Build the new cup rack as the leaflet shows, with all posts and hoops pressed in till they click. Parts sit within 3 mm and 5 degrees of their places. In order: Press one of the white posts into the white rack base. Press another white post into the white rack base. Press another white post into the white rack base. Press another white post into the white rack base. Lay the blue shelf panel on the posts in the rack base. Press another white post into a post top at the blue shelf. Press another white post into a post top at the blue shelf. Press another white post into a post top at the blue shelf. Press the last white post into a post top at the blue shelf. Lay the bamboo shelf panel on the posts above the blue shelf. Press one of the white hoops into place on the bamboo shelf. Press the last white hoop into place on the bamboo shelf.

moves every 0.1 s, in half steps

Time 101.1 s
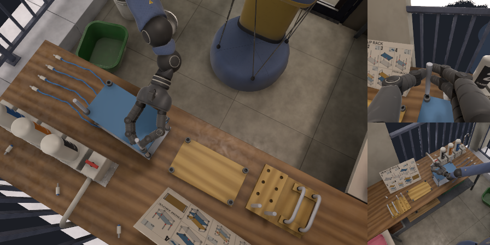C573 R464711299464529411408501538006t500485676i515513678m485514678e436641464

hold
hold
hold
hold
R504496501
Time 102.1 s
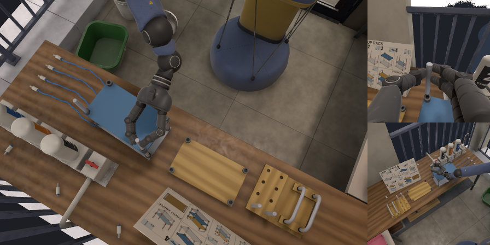C573 R465711299464529411408501538006t500485676i515513678m485514678e436641464

R504502499503500501500
R503506497
R503508497503500501500
R502510499e502502495
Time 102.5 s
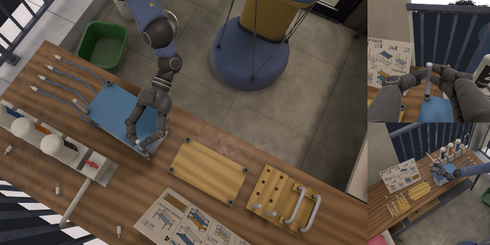C573 R465713299464530412408500538006t500485676i515513678m485514678e437641463

R503510501
R504508501
R504506501
hold
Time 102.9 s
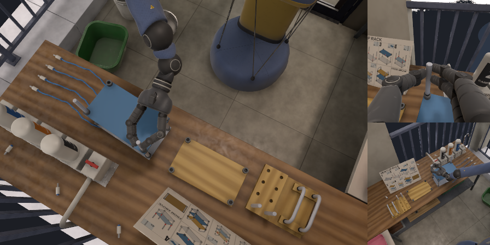C573 R465716299464530412408500538006t500485676i515513678m485514678e437641462

hold
hold
R503504501
R503512501
R503518501
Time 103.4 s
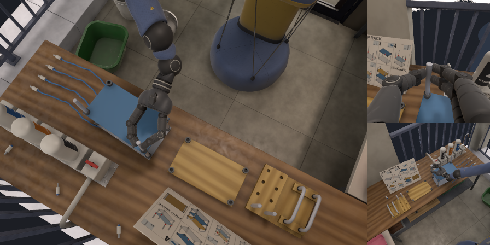C573 R465717299463530412408500538006t500485676i515513678m485514678e437642462

R503522501
R502528499
R504530499t500530483i500475488m500474488
hold
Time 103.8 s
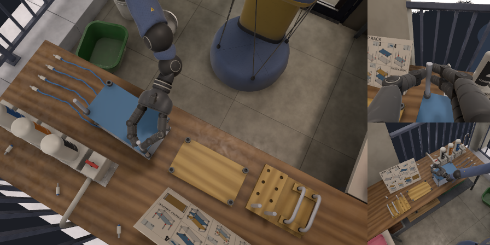C573 R465717299463529412408500539006t500485676i515513678m485514678e437643461

hold
R503514501t500516493i500487495m500486495
R503500501t500499500i500499500m500499500
R503496501t500499500i500501500m500501500
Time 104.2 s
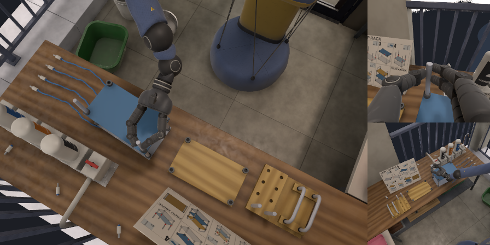C573 R464717299463530412408500538008t500484676i515514678m485515678e437643462

Rt500498500i500502500m500503500
Rt500497500i500503500m500503500
R506494504t500492500i500509499m500508499
R510492517t500484500i500517499m500516499
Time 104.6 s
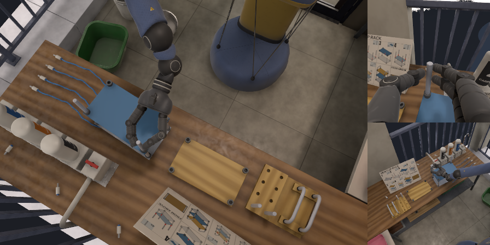C573 R465717299464530412408500538017t500479676i515518678m485519678e437643462

R517490534502500499500t500487501i500514500m500513500
R523488551508498497500
R527488563515494495500e487478541
R529490564519494493500
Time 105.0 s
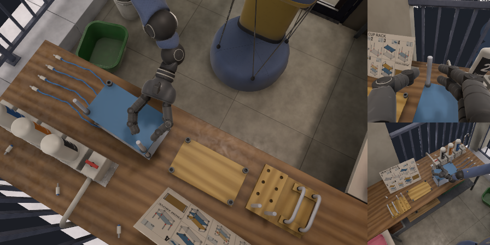C573 R469716309466535413407500536043t500467677i515532678m485532678e434640469

R530494555521494493500
R544506529521494493500
R559514500523494494500
R578524474529492492500e545474429
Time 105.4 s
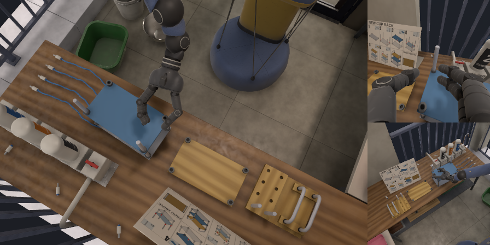C573 R478717316473549417405500531043t500466677i515532678m485532678e436635468

R588526460531492491500e556474414
R589526453523492494500e555488415
R591528451514490497500e551504418
R586528448506490500500
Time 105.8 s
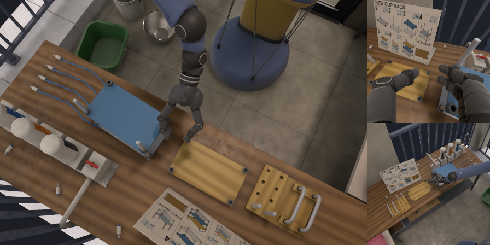C573 R497724306481564425403500525043t500466677i515532678m485532678e448631450

R586530448502490499500
R587528446500490500500
R587530446498488501500
R587530446498488501500e549526436
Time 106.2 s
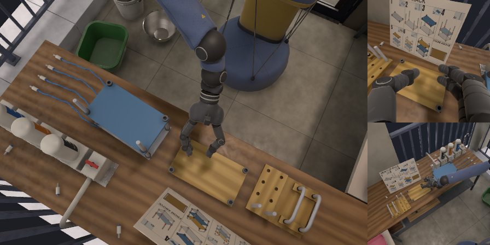C573 R515731293487564425402500517043t500466677i515532678m485532678e458636435

R586532448498490501500
R587530448498490501500
R585530446496490499500
R587532446484488502500
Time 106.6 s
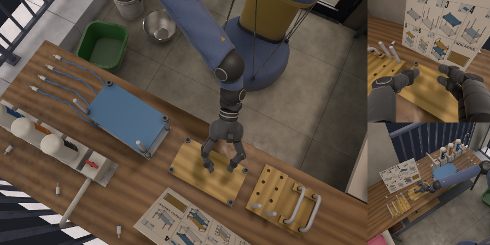C573 R533739281492564423401500510043t500466677i515532678m485532678e470641421

R586532448471488502500
R586536450467490501500e534562458
R584534451464490500500e540558458
R582532451464490500500
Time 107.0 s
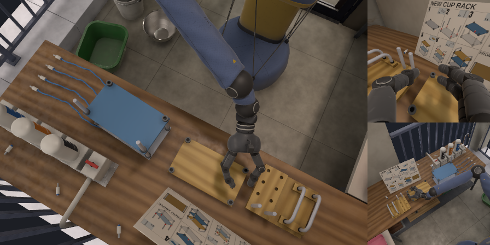C573 R552746269498546411400499502043t500466677i515532678m485532678e478652411

R574530457468490499500
R554520468474492499500
R537512478480494499500
R516502490
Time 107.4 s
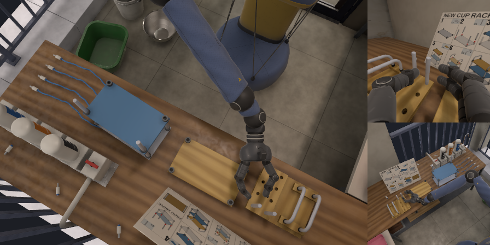C573 R564751261502529404400500497043t500466677i515532678m485532678e487661404

R506500500
R501498502
hold
hold
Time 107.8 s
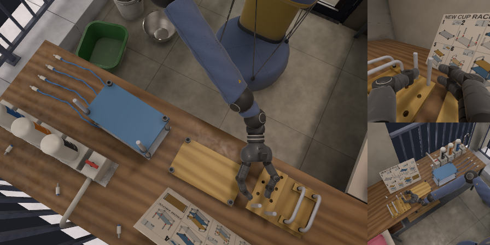C573 R565751260503528404400500497043t500466677i515532678m485532678e488661404

hold
hold
R500498500
hold
R501498502
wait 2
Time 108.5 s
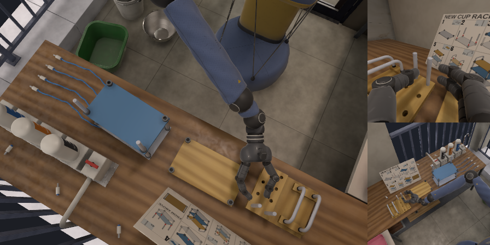C573 R564751260503528404400500497043t500466677i515532678m485532678e488661404

R502500489t500506500i500495500m500495500
R503500478
R504502469t500506500i500495500m500495500
R503500467498500501500t500506500i500495500m500495500
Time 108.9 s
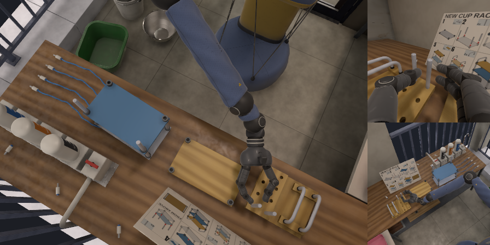C573 R564752256503528404400500497033t500472677i515528678m485527678e490663402

R505500473t500505500i500495500m500495500
R504498482t500506500i500495500m500495500
R503498490t500505500i500495500m500495500
Rt500505500i500495500m500495500
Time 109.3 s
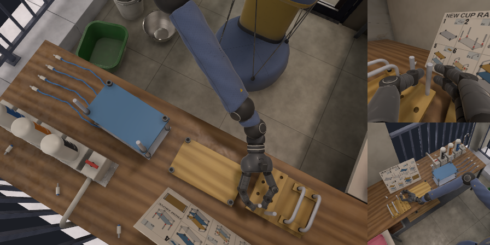C573 R564752251503527404400500497020t500479677i515522678m485522678e493664401

Rt500505500i500495500m500495500
Rt500505500i500495500m500495500
Rt500505500i500495500m500495500
Rt500501500i500495500m500499500
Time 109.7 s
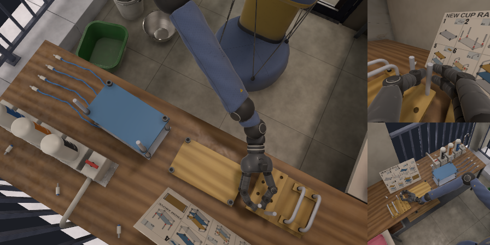C573 R565752251503527404400500497011t500484677i515517679m485517678e493664401

Rt500512494i500491496m500491496
Rt500524488i500483492m500482492
Rt500533481i500476488m500475488
Rt500531482
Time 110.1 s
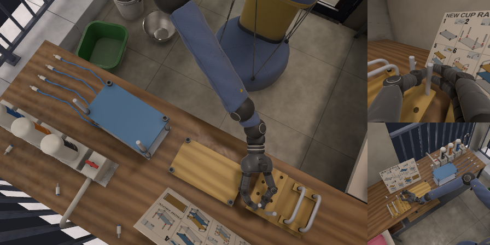C573 R565752251503527404400500497007t500486676i515515678m485516678e493664401

Ri500476488m500475488
Rt500530483
R503494501
R503482501
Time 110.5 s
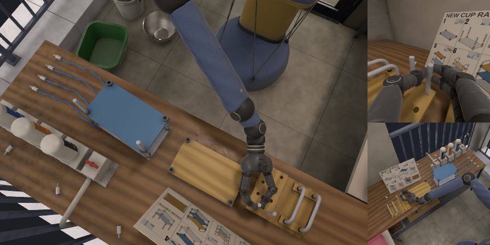C573 R565752252503527404400500497006t500487676i515515678m485516678e493664401

R501466502503500501500
R501448510509502501500
R502434525517506500500
R502428548526508501500
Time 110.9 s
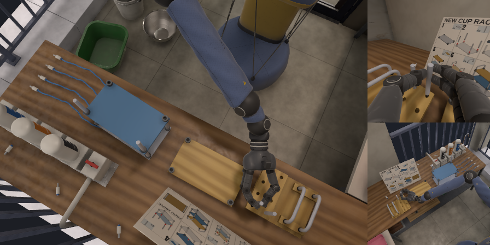C573 R564743254501533406400500498006t500487676i515515677m485516678e490657403

R501426568532510501500
R493428581534512501500
R484434586536512500500
R466446582536512500500
